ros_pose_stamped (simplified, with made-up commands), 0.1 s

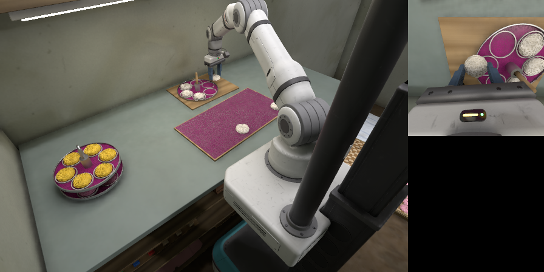R 724 -224 868, 0 0 -100, -10 99 0, 51. Base. Camera -183 499 1469, 61 -42 -67, -60 -80 -4
pose: {position: {x: 0.7241, y: -0.2239, z: 0.8683}, orientation: {x: -0.052, y: 0.999, z: -0.001, w: 0.002}}
gripper: {position: 0.0514}
base: {forward: 0.0000, left: 0.0000, turn_left: 0.000}

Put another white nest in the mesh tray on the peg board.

pose: {position: {x: 0.7677, y: -0.1876, z: 0.8691}, orientation: {x: -0.009, y: 1.000, z: -0.001, w: 0.003}}
gripper: {position: 0.0485}
base: {forward: 0.0001, left: 0.0000, turn_left: 0.000}
